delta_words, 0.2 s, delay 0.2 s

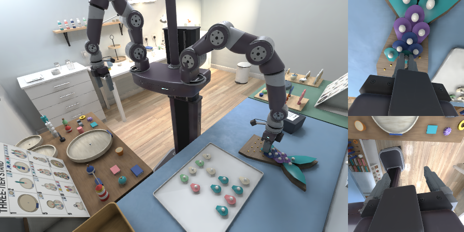R -435 391 886, 0 100 0, -83 0 56, 94. L 421 650 578, 1 100 -1, -72 0 -69, 12. Base. Camera 1489, -4 58 81, 100 8 0

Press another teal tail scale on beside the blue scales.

R right 3 up 1 near 2 tipaway 0 L left 1 down 1 away 1 tipleft 1 open 12 B500500500
